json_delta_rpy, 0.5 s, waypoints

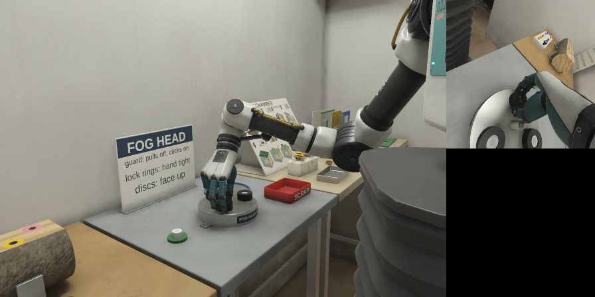R 441 -303 914, 1 0 -100, 19 98 0, 34, tips 15 22 124, 25 70 125, 6 70 125, -10 43 56, -22 42 51. Camera 228 472 1234, 26 -94 -21, -97 -26 -3

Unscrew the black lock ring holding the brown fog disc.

{"arm": {"position": {"x": -1.1, "y": -0.4, "z": 0.1}, "rotation": {"roll": 0.1, "pitch": 0.1, "yaw": -18.0}, "grip": 0.52, "thumb": {"thumb_x": -0.3, "thumb_y": -6.8, "thumb_z": 0.1}, "index": {"index_x": -0.8, "index_y": 8.4, "index_z": 0.2}, "middle": {"middle_x": 0.7, "middle_y": 9.1, "middle_z": 0.3}, "ring": {"ring_x": 0.0, "ring_y": -3.2, "ring_z": 3.7}, "little": {"little_x": 0.5, "little_y": -1.6, "little_z": 3.6}}}
